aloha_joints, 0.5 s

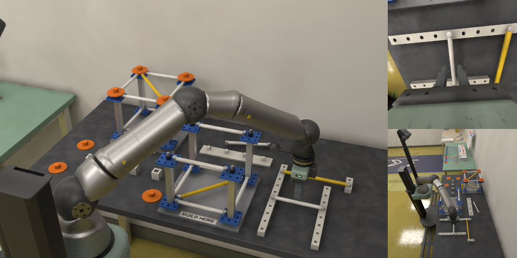R joints 42 54 -18 65 17 63 -150, 455 -516 67, 0 0 -100, 100 0 0, 24. Torso joints 531. Base. Camera -714 -633 1032, 78 31 -54, 36 -93 -2
[0.726, 0.951, -0.322, 1.139, 0.292, 1.091, -2.626, 0.22, 0.531, 0.000, 0.000, 0.000]

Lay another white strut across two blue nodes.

[0.734, 1.001, -0.302, 1.148, 0.294, 1.031, -2.636, 0.22, 0.531, 0.000, 0.000, 0.000]
